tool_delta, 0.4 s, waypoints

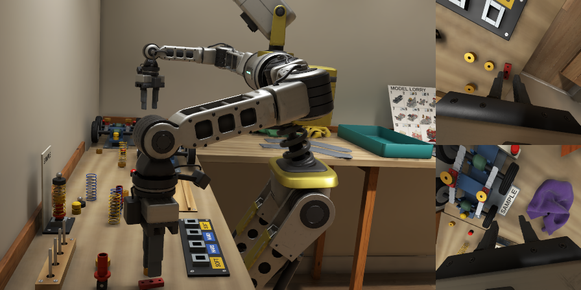R -252 234 1758, 0 100 0, 63 0 77, 44. L -82 344 670, 0 100 1, 37 1 -93, 21. Base. Camera 384, 1 21 98, 100 -7 0

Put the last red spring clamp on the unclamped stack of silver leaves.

R500500500 L496494522499499499500 B500500500
